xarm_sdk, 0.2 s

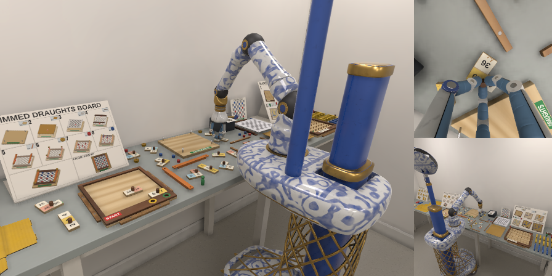R 543 -101 25, 0 0 -100, -38 92 0, 7, tips 0 -11 145, 10 6 145, -10 5 145. Base. Camera -431 859 542, 69 -62 -36, -66 -75 3
arm.set_servo_cartesian([542.7, -101.3, 25.2, -179.9, -0.1, -157.5])
arm.set_gripper_position(40)
arm.move_thumb(0.0, -11.2, 145.4)
arm.move_index(10.4, 5.8, 145.4)
arm.move_middle(-9.6, 5.3, 145.4)
base.move(0.0, 0.0, 0.0)

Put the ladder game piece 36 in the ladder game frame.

arm.set_servo_cartesian([542.7, -100.1, 39.7, -179.9, -0.1, -157.5])
arm.set_gripper_position(0)
arm.move_thumb(0.0, -0.2, 140.5)
arm.move_index(-4.1, -2.2, 137.0)
arm.move_middle(3.9, -2.2, 137.5)
base.move(0.0, -0.1, 0.0)
